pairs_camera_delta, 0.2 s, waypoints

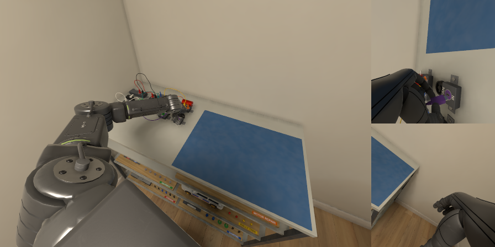R 511 288 158, 0 69 72, 59 -58 56, 81, tips 13 -10 103, 18 89 104, 3 90 105, -11 90 102, -24 88 86. L -51 -46 810, -42 35 84, -77 35 -53, 3, tips 14 -27 91, 15 -48 92, 6 -38 53, -9 -36 47, -18 -35 43. Base. Head 37 46. Camera 624, 0 -70 -72

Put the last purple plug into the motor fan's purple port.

R: position x=-1 y=+0 z=+0 rotation rx=-0.1 ry=-0.2 rz=-0.2 thumb thumb_x=+0 thumb_y=+0 thumb_z=+0 index index_x=+0 index_y=+0 index_z=+0 ring ring_x=+0 ring_y=+0 ring_z=+0 | L: position x=-2 y=-22 z=+12 rotation rx=+11.0 ry=-14.2 rz=-8.7 grip=-2 thumb thumb_x=+1 thumb_y=-12 thumb_z=-5 index index_x=+2 index_y=+10 index_z=-6 middle middle_x=+0 middle_y=+0 middle_z=+0 ring ring_x=+1 ring_y=+1 ring_z=+0 little little_x=+0 little_y=+1 little_z=+1 | base forward=+0 left=+0 turn_left=+0.0
